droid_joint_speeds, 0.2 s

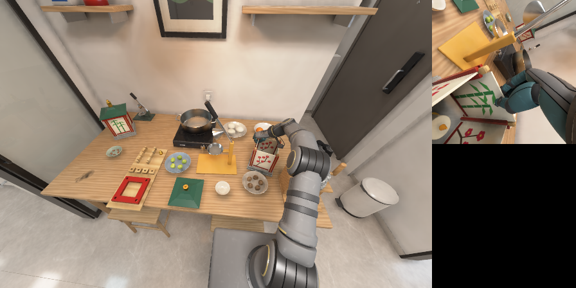R joints 16 54 5 61 44 57 -120, 644 -20 188, 32 -3 -95, 21 98 4, 0, tips 12 35 104, 19 44 105, 5 43 105. Torso joints 564. Base. Head 6 46. Camera 20 167 788, 69 7 -72, 10 -100 0

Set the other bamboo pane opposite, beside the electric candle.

[0.01, 0.10, 0.03, 0.00, 0.01, -0.08, -0.08, 1.00, 0.000, 0.000, 0.000, -0.005, -0.008, -0.004, 0.000, 0.000, 0.000, 0.000, 0.000, 0.000, 0.00, 0.00, 0.00]
